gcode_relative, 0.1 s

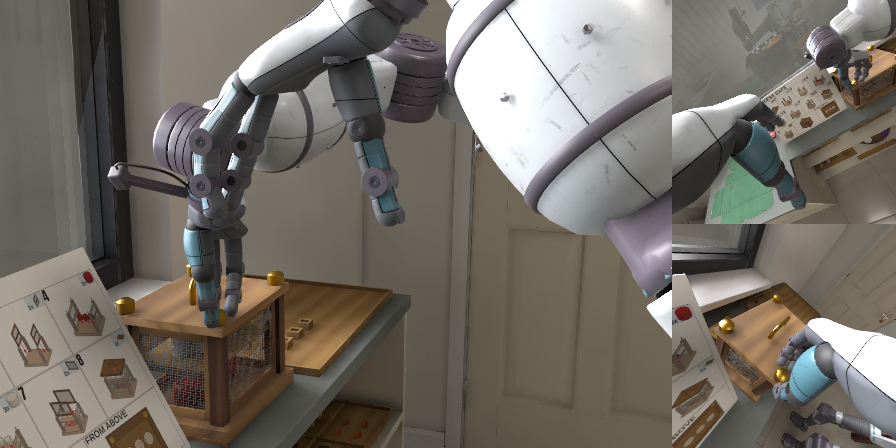R 697 232 192, -2 3 -100, 19 -98 -4, 31, tips 21 32 153, 34 84 155, 9 83 155. L 459 547 410, 0 1 -100, -100 2 0, 119, tips 21 14 152, 30 -130 154, 6 -130 154. Base. Camera 230 1171 543, 30 -93 -23, -95 -31 0

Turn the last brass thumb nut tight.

T1 G91 G1 X-0.3 Y-0.3 Z0.1 A0.1 B0.0 C8.6 S30.6
